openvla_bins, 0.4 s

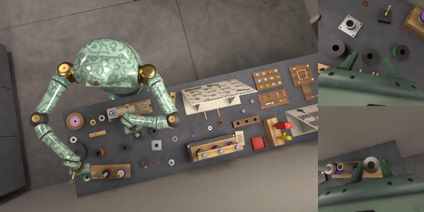R -451 447 1179, 12 72 69, -98 19 -2, 44. L -150 204 1315, 18 59 79, -94 35 -4, 74. Base. Camera 1405, 1 -12 -99

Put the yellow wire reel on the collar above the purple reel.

128 129 132 150 125 128 78 128 128 128 128 128 128 171 128 128 128
